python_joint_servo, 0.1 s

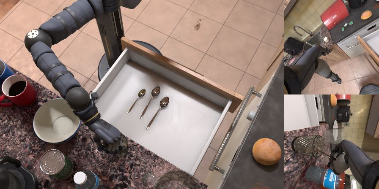R joints 88 116 -80 90 88 -41 -53, 351 -776 1146, 20 -67 -71, 97 24 5, 0, tips 18 36 107, 19 53 108, 7 45 62, -10 43 56, -22 41 51. L joints 131 10 -82 93 -85 98 -97, 438 -53 1332, 0 0 -100, -100 0 0, 96, tips 15 12 123, 21 -106 124, 4 -106 125, -13 -107 122, -28 -104 102. Torso joints 738. Camera 563 -901 2063, -20 37 -91, 91 42 -3
right.servo_j([1.528, 2.022, -1.390, 1.573, 1.536, -0.716, -0.918])
right.gripper.move(0.000)
right.move_thumb(0.018, 0.036, 0.107)
right.move_index(0.019, 0.053, 0.108)
right.move_middle(0.007, 0.045, 0.062)
right.move_ring(-0.010, 0.043, 0.056)
right.move_little(-0.022, 0.041, 0.051)
left.servo_j([2.291, 0.178, -1.439, 1.617, -1.490, 1.712, -1.692])
left.gripper.move(0.096)
left.move_thumb(0.015, 0.012, 0.123)
left.move_index(0.021, -0.106, 0.124)
left.move_middle(0.004, -0.106, 0.125)
left.move_ring(-0.013, -0.107, 0.122)
left.move_little(-0.028, -0.104, 0.102)
torso.move(0.738)

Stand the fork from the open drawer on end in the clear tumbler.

right.move_thumb(0.018, 0.034, 0.107)
right.move_index(0.019, 0.055, 0.108)
right.move_little(-0.021, 0.041, 0.051)
